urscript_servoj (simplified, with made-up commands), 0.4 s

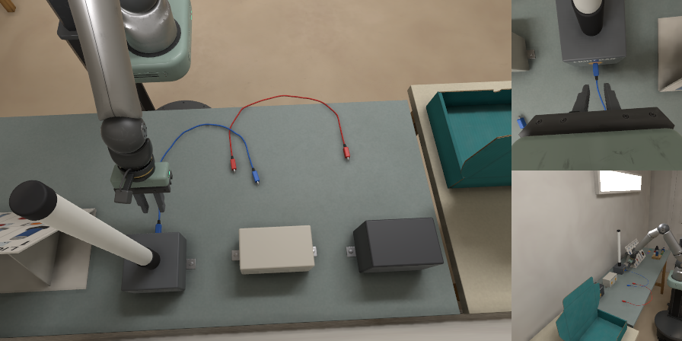R joints 77 25 -9 116 5 20 1, 83 -527 93, 0 -35 -94, -100 0 0, 27. Torso joints 495. Base. Camera 306 -764 857, 1 38 -93, 100 -5 0
servoj([1.3462, 0.4335, -0.1529, 2.0179, 0.0839, 0.3443, 0.0195])
rq_move(193)
set_torso([0.495])
set_base([0.000, 0.000, 0.0000])

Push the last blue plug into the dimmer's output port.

servoj([1.3445, 0.4340, -0.1538, 2.0176, 0.0832, 0.3443, 0.0211])
set_base([0.052, 0.000, 0.0000])
